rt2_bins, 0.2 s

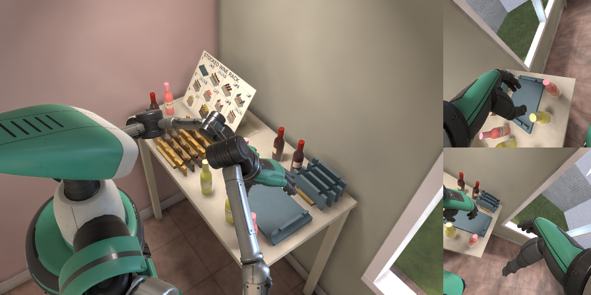R 397 -153 437, 0 0 -100, 100 0 0, 96, tips 15 -12 123, 21 106 124, 4 106 125, -13 107 122, -28 104 102. L 456 28 264, 0 1 -100, -84 55 0, 42, tips 15 -18 124, 24 -75 125, 6 -75 125, -10 -40 66, -22 -39 60. Base. Camera 87 -576 1093, 31 64 -70, 91 -42 1

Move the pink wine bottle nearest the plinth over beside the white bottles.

0 128 128 128 128 128 128 0 128 128 128 128 128 128 128 128 128 128 128 128 128 128 128 124 96 107 128 128 141 145 128 128 128 128 128 128 128 128 128 128 128 128 128 128 128 128 128 128
